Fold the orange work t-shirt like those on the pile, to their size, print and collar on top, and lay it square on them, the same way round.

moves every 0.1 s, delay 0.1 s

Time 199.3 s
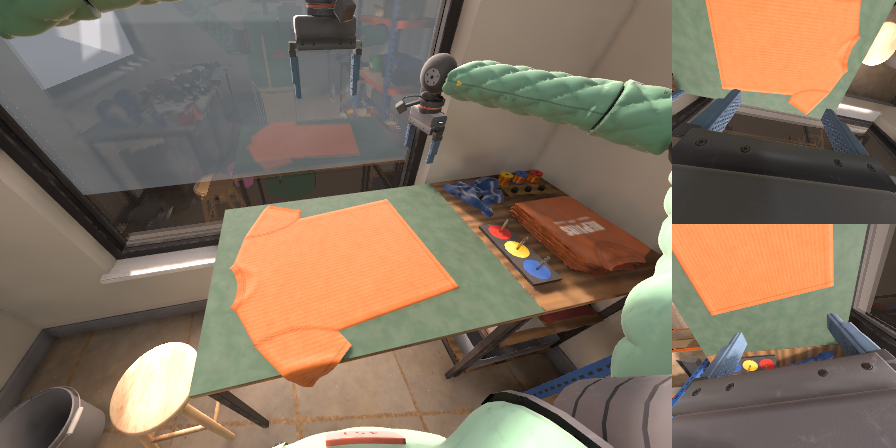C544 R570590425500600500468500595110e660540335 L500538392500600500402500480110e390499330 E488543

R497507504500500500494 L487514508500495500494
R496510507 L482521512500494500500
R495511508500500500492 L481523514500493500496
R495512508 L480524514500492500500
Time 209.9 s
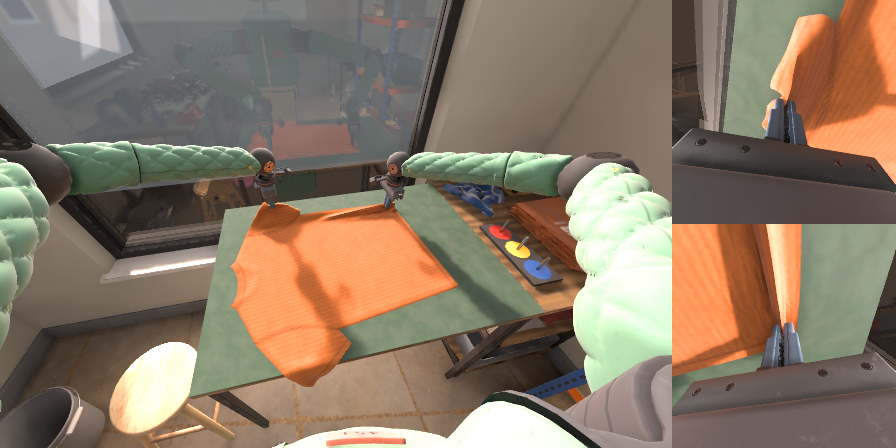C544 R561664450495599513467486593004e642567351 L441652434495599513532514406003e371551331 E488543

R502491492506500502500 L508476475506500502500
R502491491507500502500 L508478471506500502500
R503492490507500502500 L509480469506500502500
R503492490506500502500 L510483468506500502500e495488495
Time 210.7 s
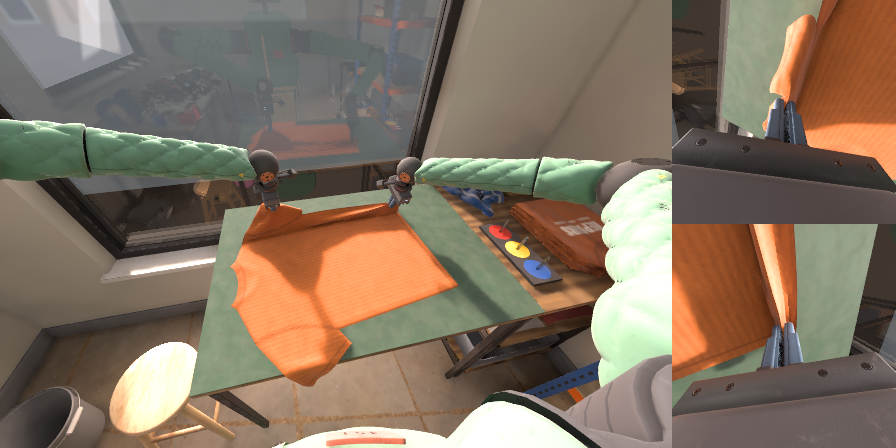C544 R563658444490594531469467589004e655566341 L449636411489594531531533411003e360536323 E488543

R503496489506500502500 L511495466506500502500
R502497489506500502500e505500495 L510498468506500502500
R503498490506500502500 L509501470505500502500
R503498491505500502500 L508503471505500502500e504504504
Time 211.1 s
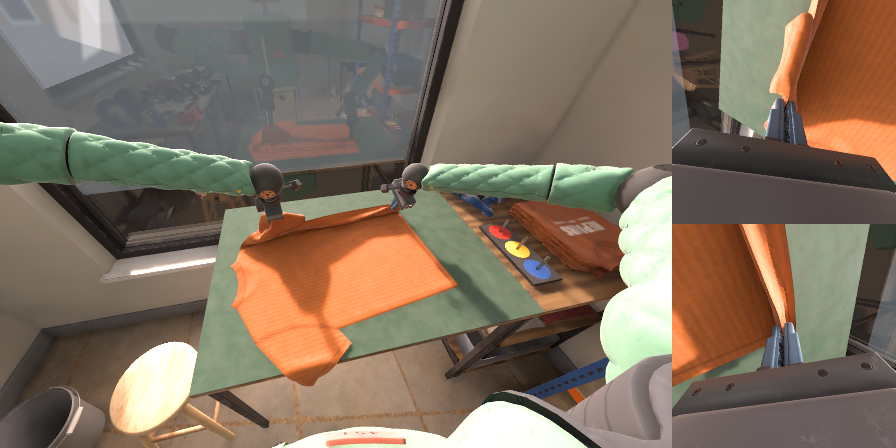C544 R565657440486591539470458586004e660566336 L454634397487591539530542414003e358534321 E488543

R502498492505500501500 L508504474505500502500e505504505
R502498493504500501500 L507505476504500502500e504505505
R501500493504500502500 L506506478504500501500e505508505
R501500494504500501500 L505505482504500501500
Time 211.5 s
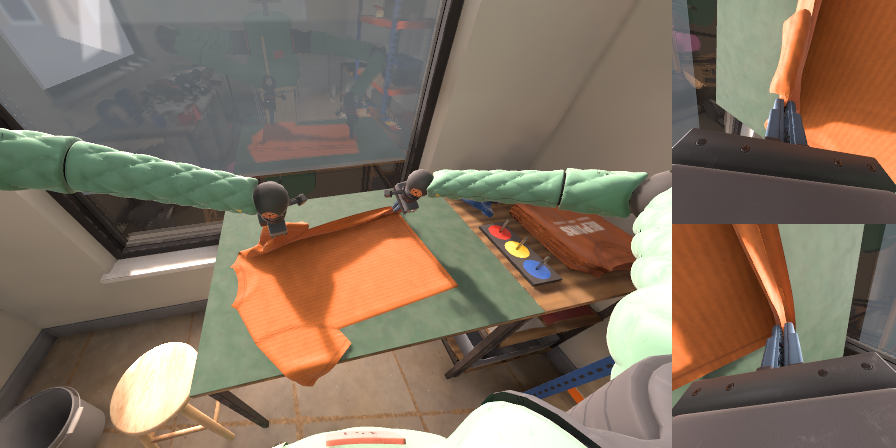C544 R566657437484588545471452583004e664566332 L457637387484588545529548417003e358535321 E488543

R501500494504500501500 L504505484503500501500
L502502491
hold
hold
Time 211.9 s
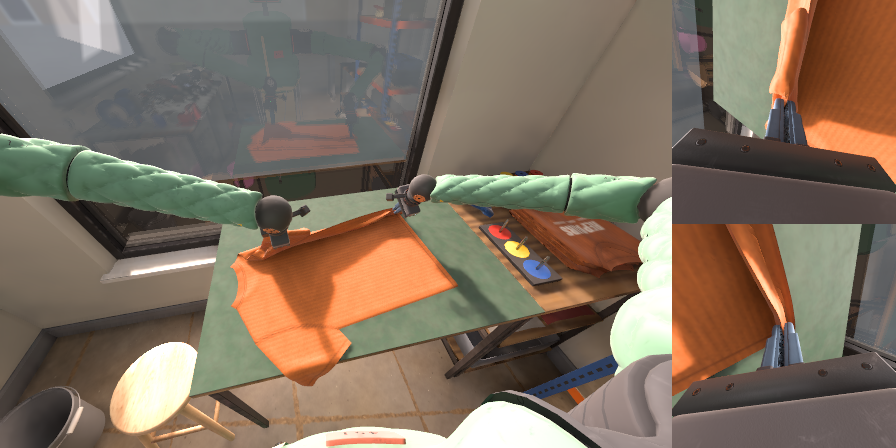C544 R566658435483585549472448581004e666567330 L459639381483586549528551419003e359537322 E488543

hold
L500498499501500500500
L500498498
hold
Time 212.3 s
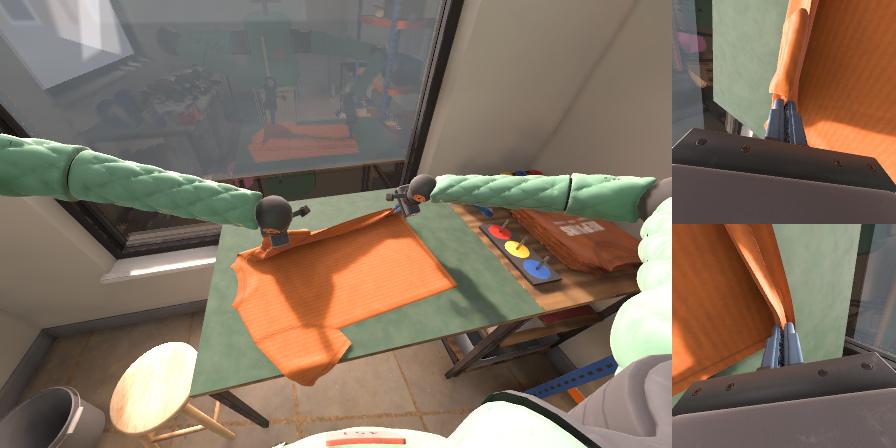C544 R566658435483585549472448581004e666567330 L459639381483586549528552419003e359537322 E488543

hold
L499499499
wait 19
R500499498501500500500 L500501495501500501500
R501499496502500500500 L502504490502500501500
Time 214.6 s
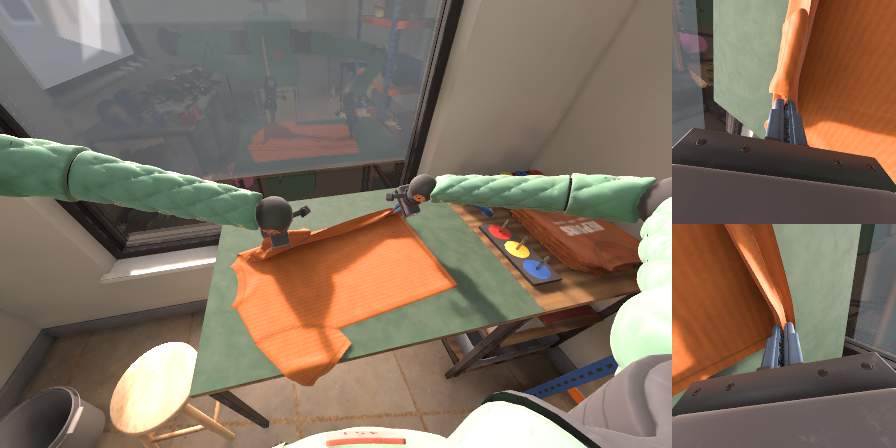C544 R566658435483585549472448581004e666567330 L459639381483585549528552419003e359537322 E488543

R501500494504500501500 L504507485504500501500
R501500494505500502500 L506510482505500501500
R502502493505500502500 L506514479505500502500
R502503494506500502500 L506517480506500502500e512516511
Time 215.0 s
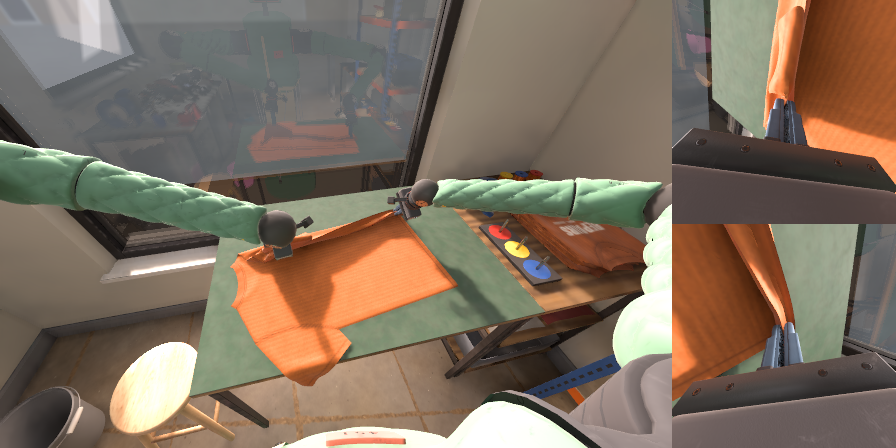C544 R567659433481582554473443578004e667568327 L462643375482582554527557422003e360541324 E488543

R502504494506500502500 L505520481506500502500
R501505494506500502500 L505522483506499502500
R501504495506500502500 L504523485506499502500
R500505496507500502500 L503523487506500502500
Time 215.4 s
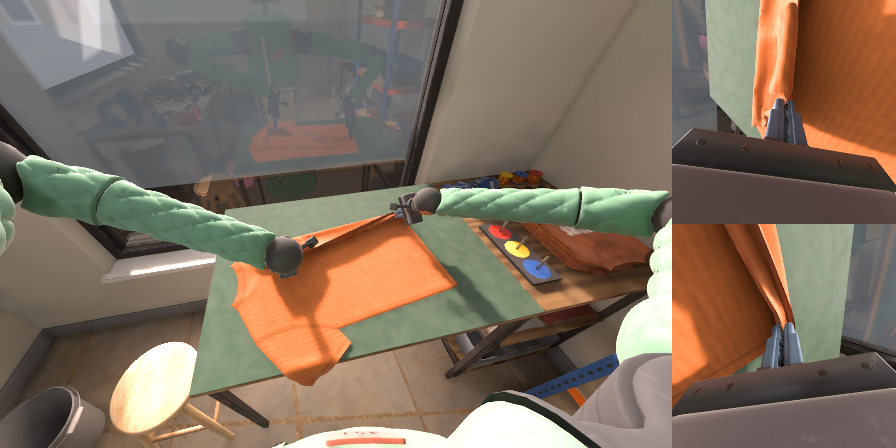C544 R568661431479577560475437573004e670570324 L464652367479577560526563427003e364548327 E488543

R500504497506500502500 L502521491506500502500
R500504497505500502500 L501519494505500502500e512518508
R500502498504500501500 L500515497504500502500e510512507
R500502498503500501500 L500511498503500501500
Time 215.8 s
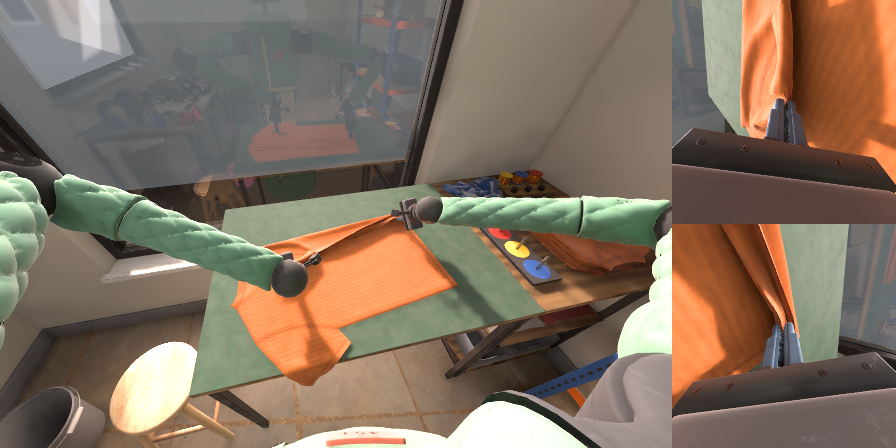C544 R568663431477572565476431568004e671573321 L465661365477572566524569432003e368557331 E488543

L499505499
R499499499 L499501499
hold
hold
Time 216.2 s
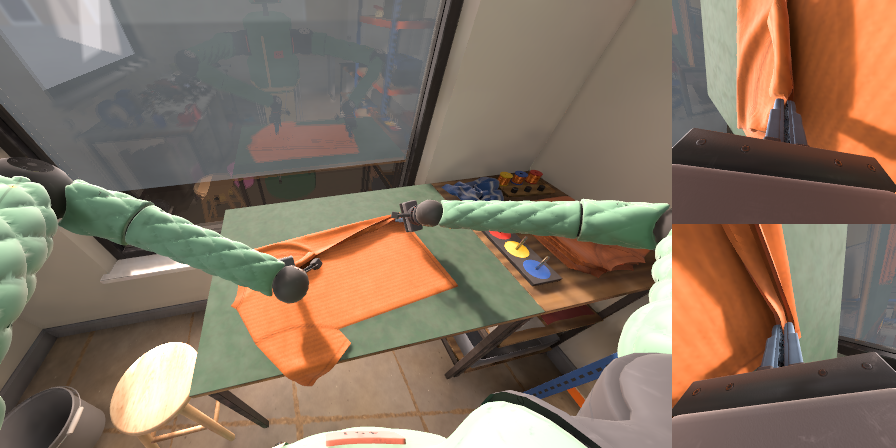C544 R568664430476571567477429567004e671574321 L465663364477571567524571433003e370560331 E488543

L499499499
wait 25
R499497500501500500510 L499498500500500500510
R499496501500500500512 L499496501500500500512
R498495502 L498495502
R498495502500500500508 L498496502500500500508
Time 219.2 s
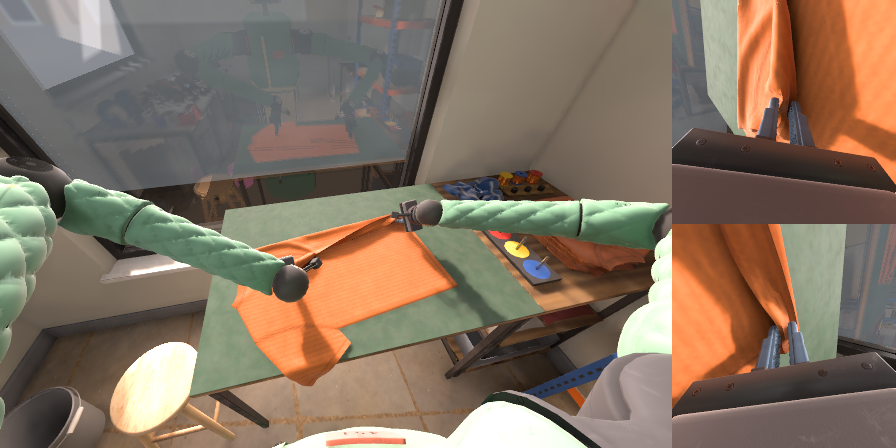C544 R568664431476571567477429567016e671574321 L465663365477571567524571433015e369559331 E488543

R498495502 L498496502
R499495501501500499507 L499496501501500500507
R499495501 L499496501
R498495501500500500500 L499496501
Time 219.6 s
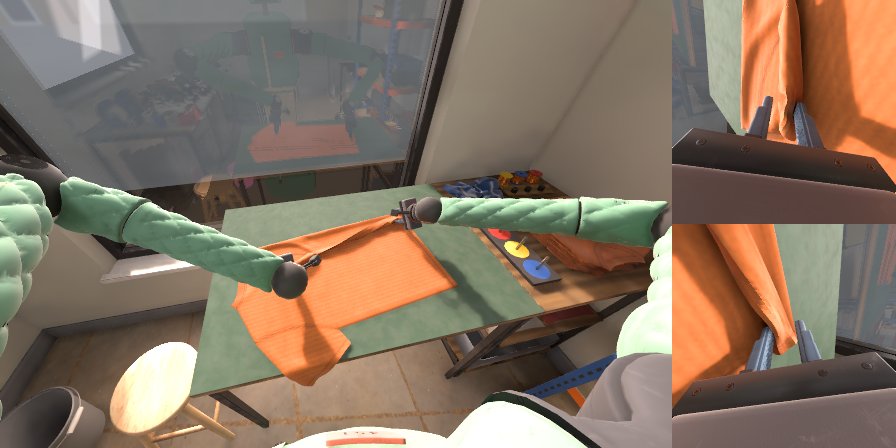C544 R567663432477571567477429567031e671574322 L464662366477571567524571433030e369558331 E488543

hold
hold
R501498495 L500499495
R503497491 L502498491
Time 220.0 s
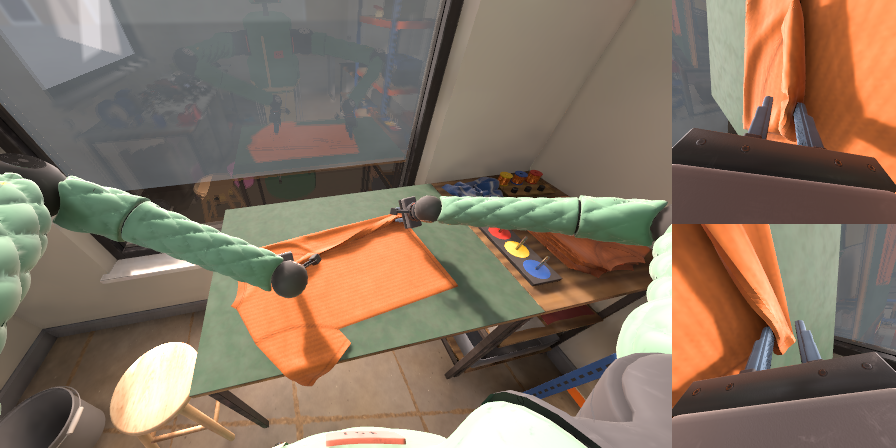C544 R567662433477571567477429567031e671574322 L464661367477570567523571434030e369558331 E488543

R504497487 L504497487499500500500
R504496485498500499500 L505496485498500499500
R505495482495500498500 L505496482495500498500e499499500
R505494481492500497500e501489501 L505496481492500497500e498495500
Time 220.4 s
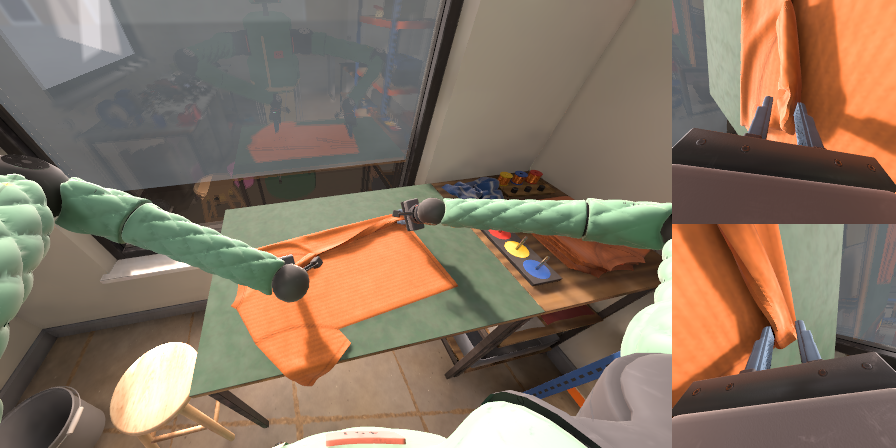C544 R569661428477571566476430567031e673573319 L466660362477572566524570433030e369559331 E488543

R505493480490500497500 L506494481490500497500
R505491482489500496500 L506492481489500496500
R506492482489500496500 L505491482489500496500
R505490483490500496500 L504489484490500496500
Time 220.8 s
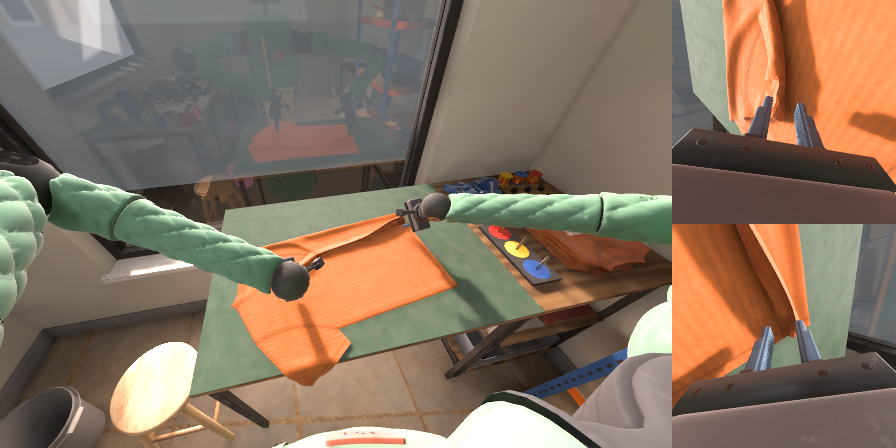C544 R571659421480580556474441576031e675568317 L468658355480581556527559424030e367556330 E488543

R504489485491500497500 L504489486491500497500
R503489487491500497500 L504490487492500497500
R502489490493500497500 L503491490493500497500
R501491492495500498500 L502492492495500498500
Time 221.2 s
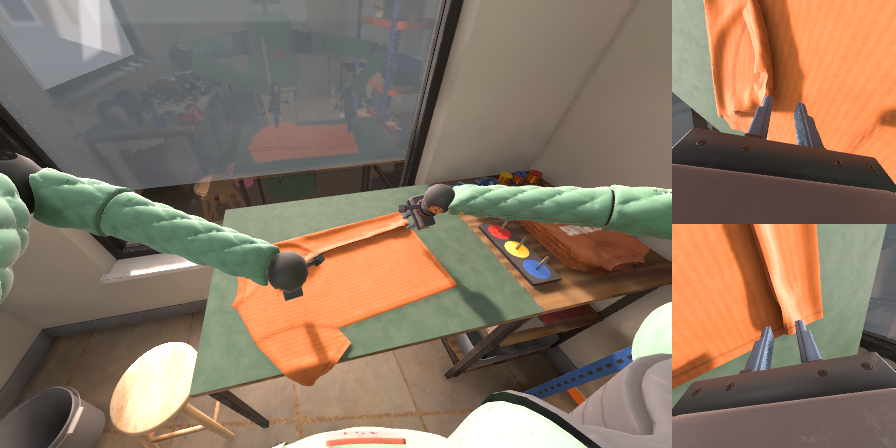C544 R574655415484588545471453583031e676564316 L470654349484588544529547417030e364553328 E488543

R500494495497500499500 L500495495497500499500
L500497497
hold
hold
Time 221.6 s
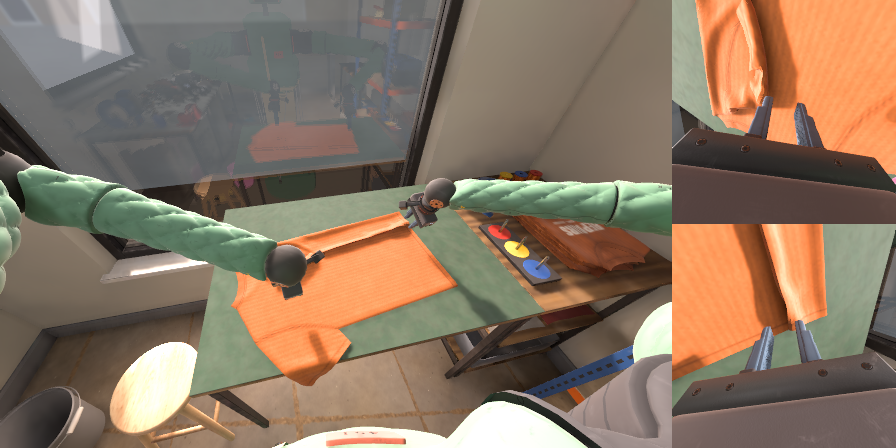C544 R574653413486591540470458586031e676563316 L471652347486591540530542414030e363552327 E488543

hold
hold
L499499499
L499500499
Le502497502
Re496500506
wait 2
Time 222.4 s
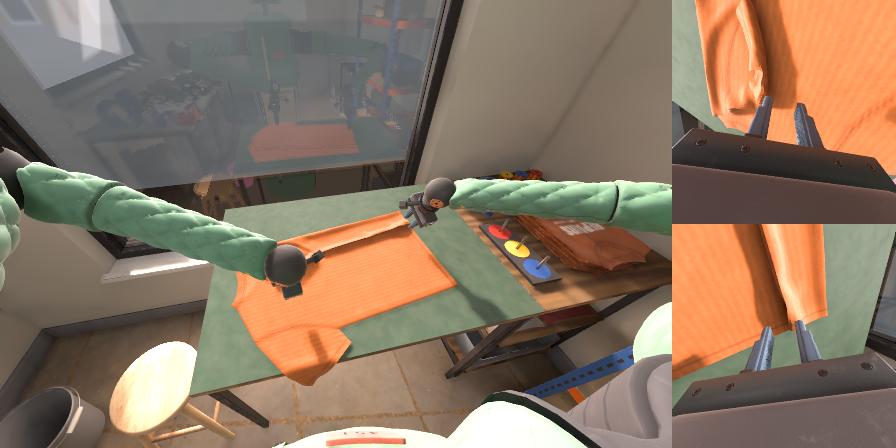C544 R574653413486591540470458586031e676563316 L471652347486591540530542414030e364551328 E488543

R500499499
Re496499506 Le500502501
Re495497507 Le501501501
Re495496507 Le502499502
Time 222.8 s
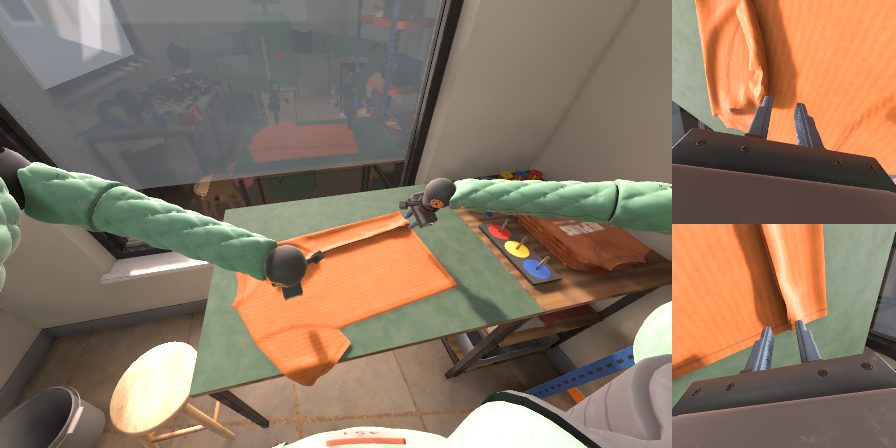C544 R574653413486591540470458586031e676563317 L471653347486591540530542414030e364551327 E488543

R499499499e494496507 Le503498502
Re494493508 L499500499
Re494492508 Le503498502
Re494493508 Le504497502
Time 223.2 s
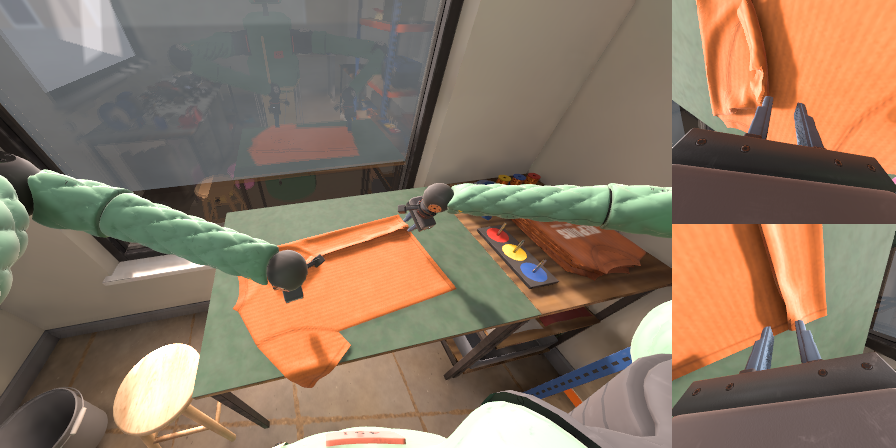C544 R574658413486591540470458586031e675565317 L471657347486591540530542414030e364555328 E488543

Re493491508 Le504495503
Re493489509 Le504496502
Re492488510 Le504496502
Re492490510 Le505495502
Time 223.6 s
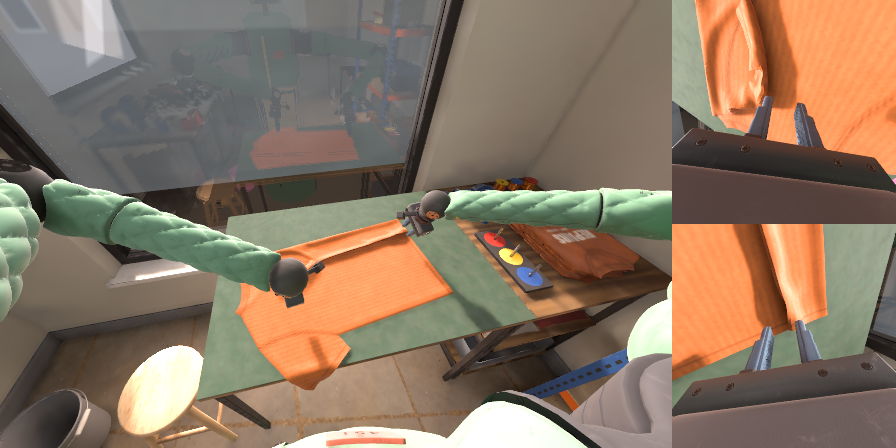C544 R574665413486591540470458586031e674567319 L471664347486591540530542414030e365560328 E488543

Re492490509 Le505495502
Re492489509 Le505495502
Re492489509 Le505495501
Re491489510 Le505495501
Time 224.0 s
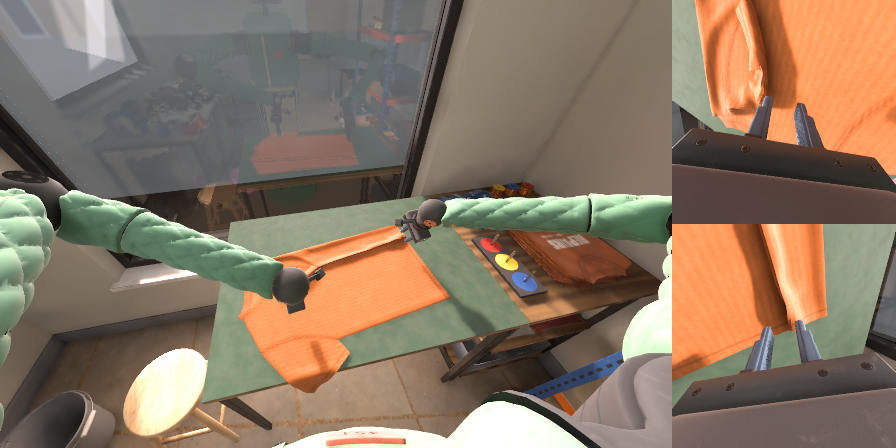C544 R574673413486591540470458586031e672569320 L471673347486591540530542414030e366565329 E488543

Re491489510 Le505494501
Re491490510 Le505494501
Re491491509 Le505494501
Re491490509 Le505493501
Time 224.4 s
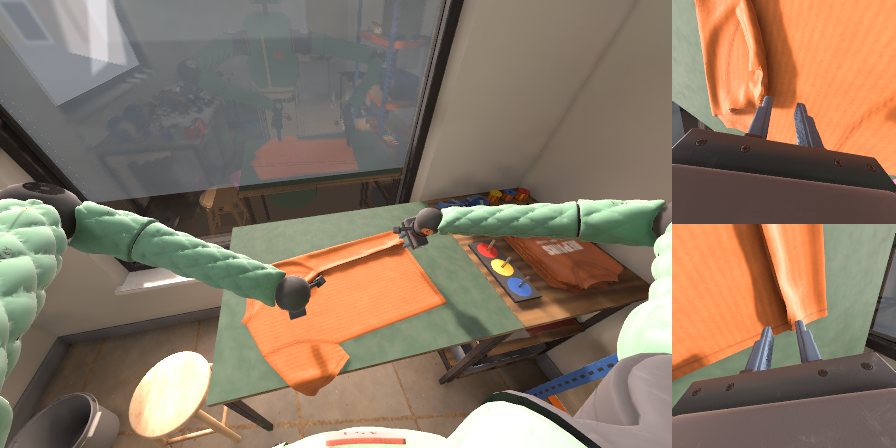C544 R574682413486591540470458586031e670573322 L471682347486591540530542414030e368571329 E488543

Re490490510 Le506494501
Re490490510 Le506494501
Re490491509 Le506493501
Re490490509 Le506493501
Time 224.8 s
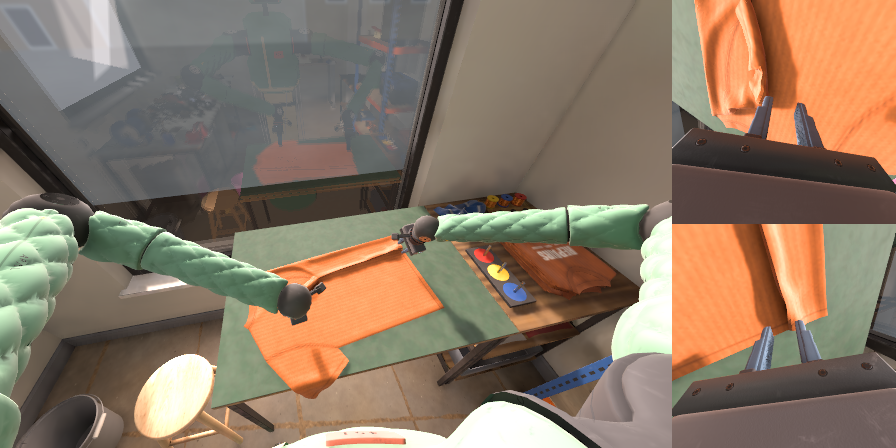C544 R574691413486591540470458586031e668576324 L471690347486591540530542414030e369577329 E488543

Re490491509 Le506494500
Re490492509 L499498499e505494500
R499497498e491494508 Le505494500
Re492497507
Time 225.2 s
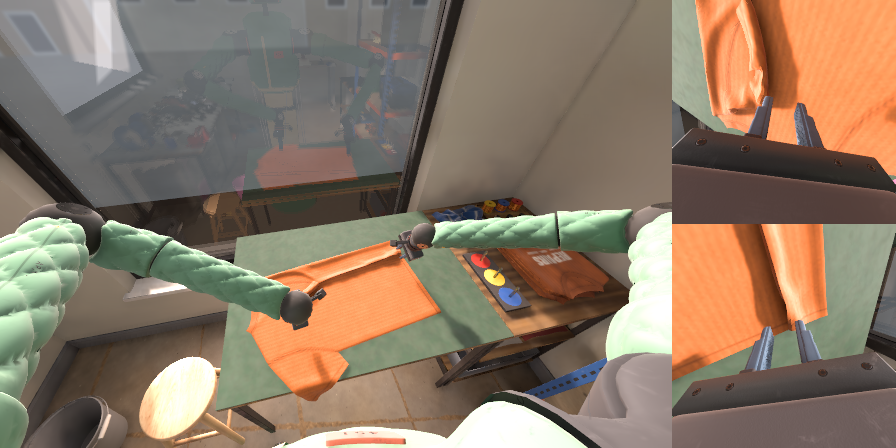C544 R574699413486591540470458586031e666580326 L471699347486591540530542415030e371583328 E488543

hold
Re494499506 L500498499e503498501
hold
hold
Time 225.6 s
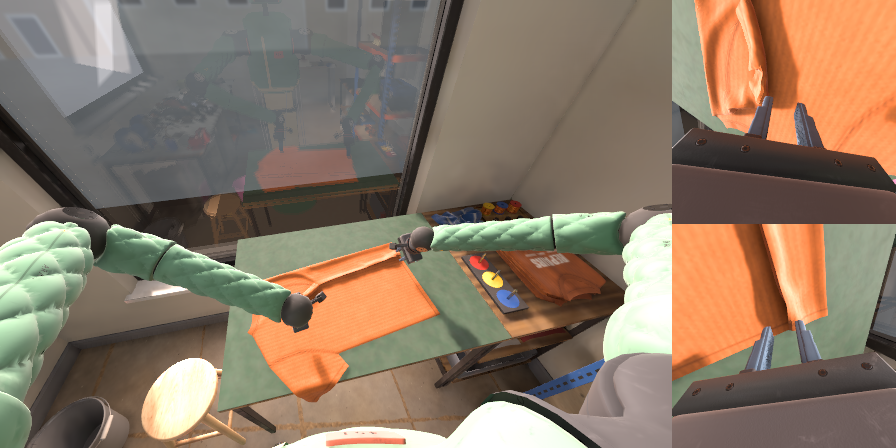C544 R574703413486591540470458586031e665582326 L471702347486591540530542414030e372585328 E488543

hold
hold
hold
hold
Re496507502
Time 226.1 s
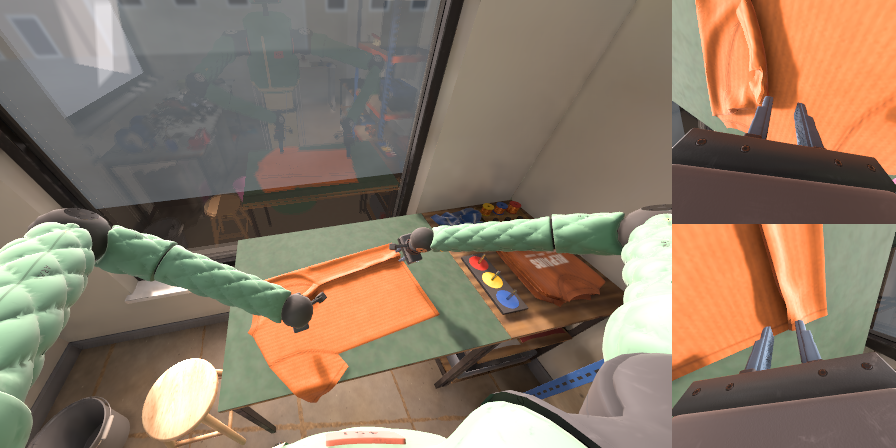C544 R574703413486591540470458586031e665582326 L471703347486591540530542414030e372585328 E488543

Re498512498
Re499518494
Re499520493
Re499520493
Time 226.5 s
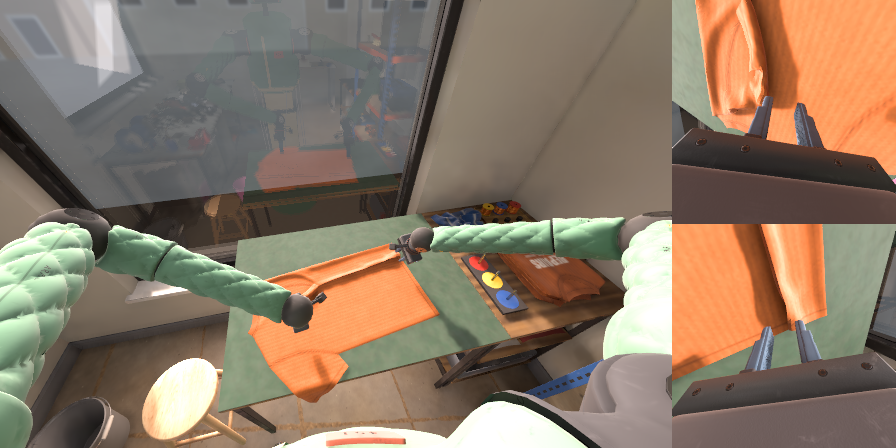C544 R574703413486591540470458586031e666586324 L471703347486591540530542414030e372586328 E488543

R499498499e498521493
Re498522492
Re497521493
Re497521493
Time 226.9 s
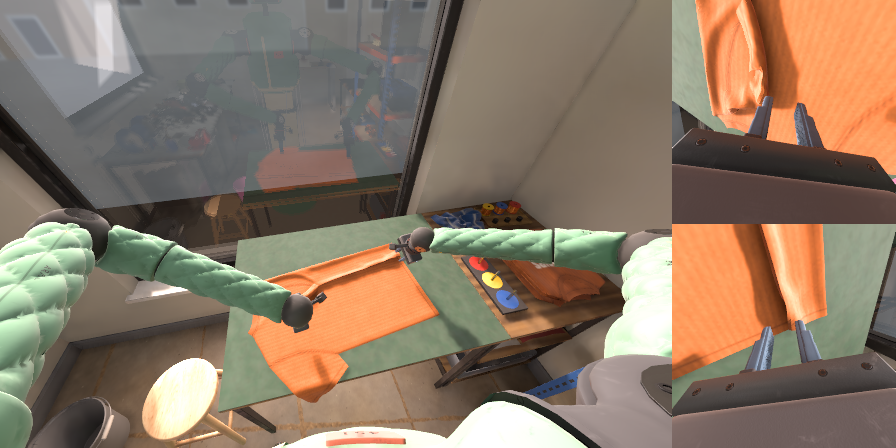C544 R574703413486591540470458586031e667593319 L471703347486591540530542414030e372586328 E488543

Re497521492
Re496521492
Re496521492
Re495522492
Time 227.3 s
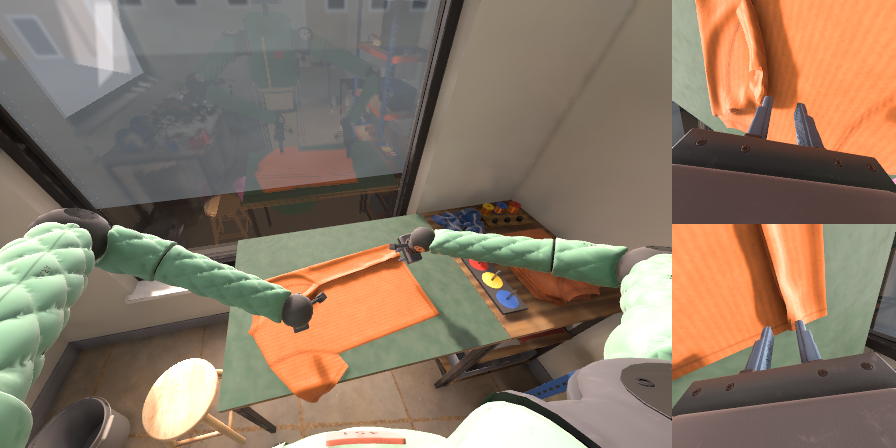C544 R574703413486591540470458586031e668600314 L471703347486591540530542414030e372586328 E488543

Re495522492
Re494523491
Re493524491
Re492524491
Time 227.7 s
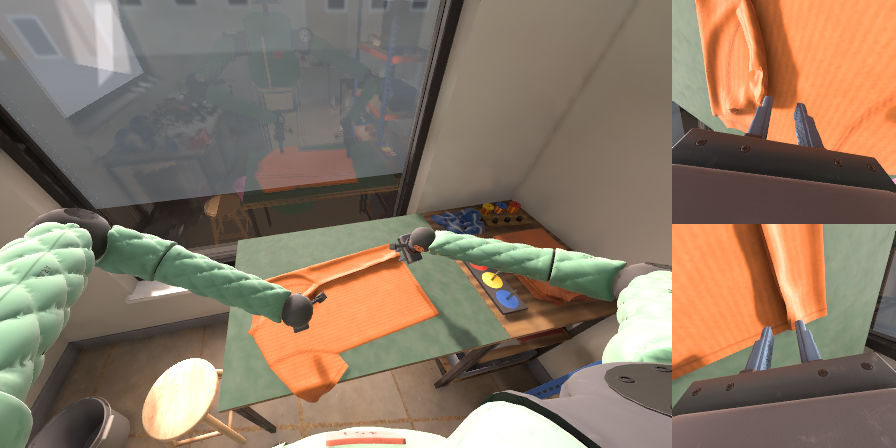C544 R574703413486591540470458586031e667608309 L471703347486591540530542414030e372585328 E488543

Re492524490
Re491526490
Re490527490
Re489527489
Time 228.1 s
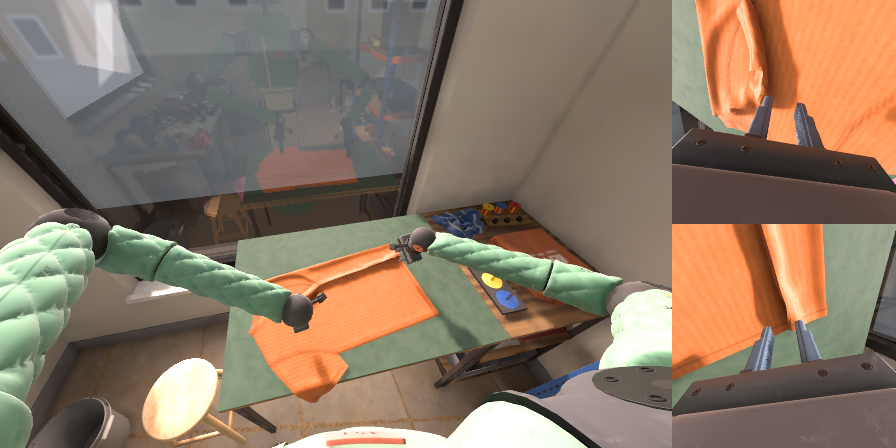C544 R574703413486591540470458586031e666616303 L471703347486591540530542414030e372586328 E488543

Re487527489
Re486528488
Re485529488
Re484529488
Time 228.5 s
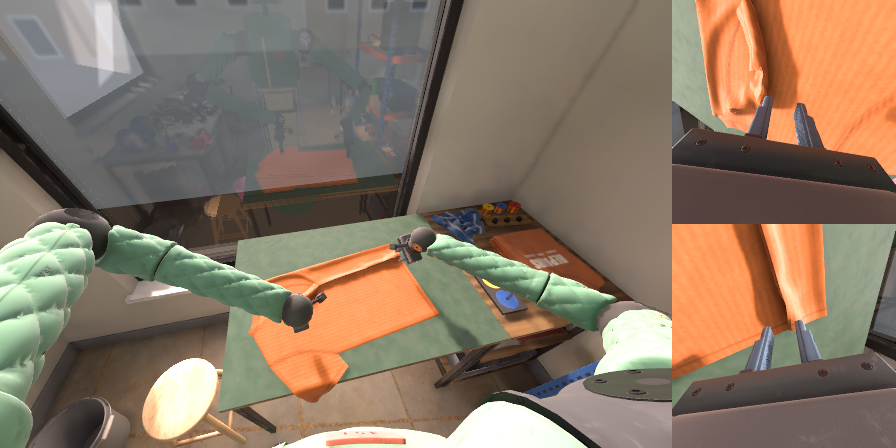C544 R574704413486591540470458586031e663626297 L471703347486591540530542414030e372586328 E488543

Re482531488
Re480531488
Re479531488
Re483522493
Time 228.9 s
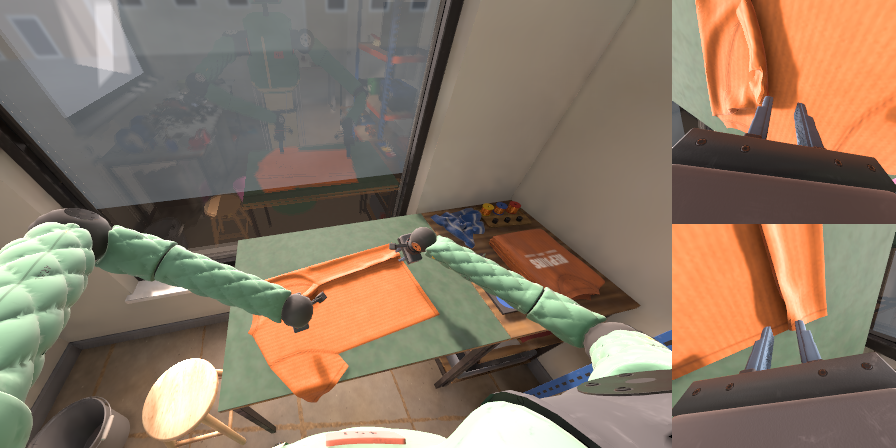C544 R574703413486591540470458586031e658637290 L471703347486591540530542414030e372586328 E488543

hold
hold
hold
R494498504499500499500 L496498512499500500500
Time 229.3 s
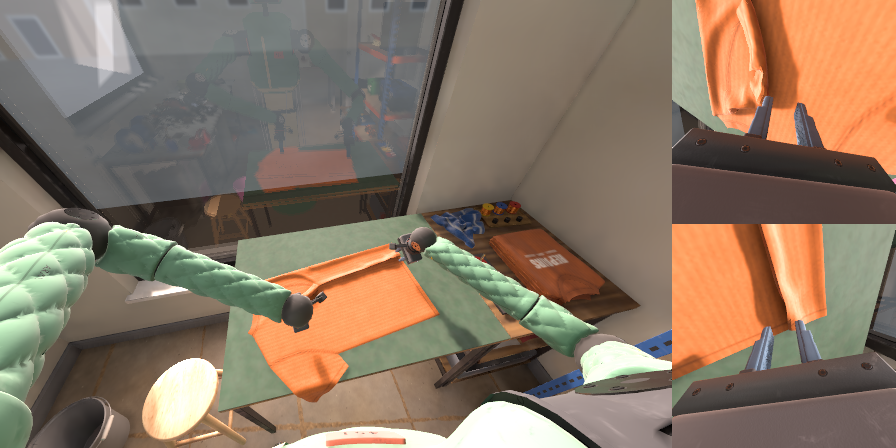C544 R574703413486591540470458586031e655642288 L471703347486591540530542414030e372585329 E488543

R488497509497500499500 L492497526497500499500
R482497514496500498500 L488496537496500498500e496483502
R481498515495500498500 L487496539495500498500e498482503
R479498515494500498500 L488496542494500498500e500483504
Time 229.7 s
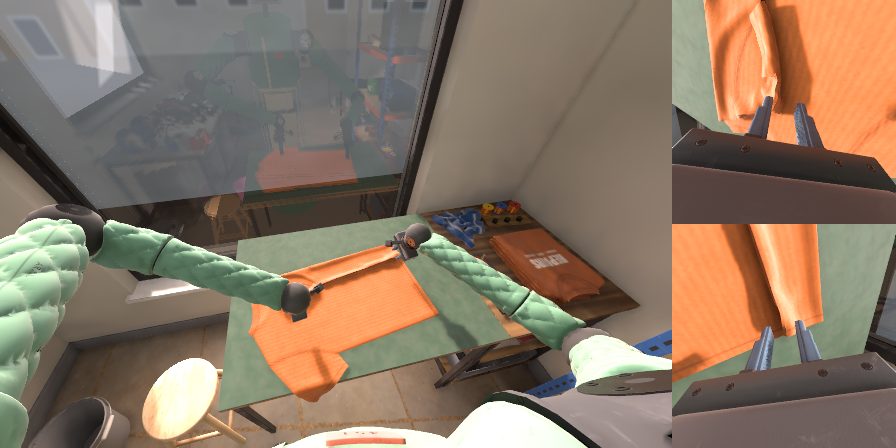C544 R570703417487592537470461587031e650644293 L468702356487592537530539413030e371582329 E488543

R481498514493500498500 L489497540493500497500e502487504
R481500512493500497500 L490499537493500497500e504490505
R484502510493500497500 L490501531493500497500e505492505
R485504508492500497500 L492503527492500497500
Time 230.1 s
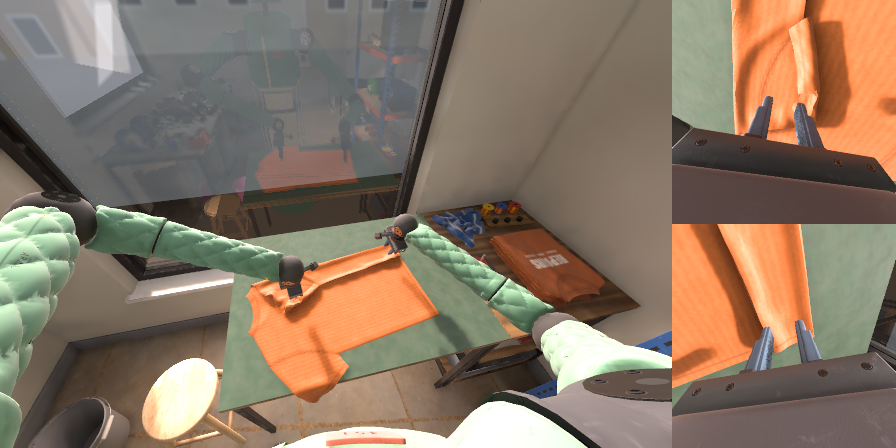C544 R563704423490596528469471590031e641646303 L464702373490596527532529410030e371575329 E488543

R488506506492500497500 L493506521492500497500
R490508504492500497500 L495510515492500497500
R492509502492500497500 L497512510492500497500
R494511500492500497500 L498513505493500497500
